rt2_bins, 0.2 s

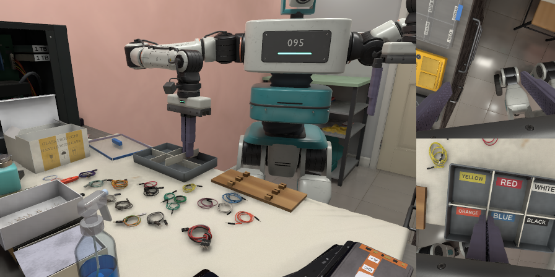R 368 -286 41, 4 -2 -100, -43 -90 0, 2. L 315 265 182, 0 0 -100, 0 -100 0, 128. Camera 1098 -43 331, -92 -23 -31, -24 97 0

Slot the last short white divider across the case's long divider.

0 129 127 122 130 133 128 255 128 128 128 128 128 128 0
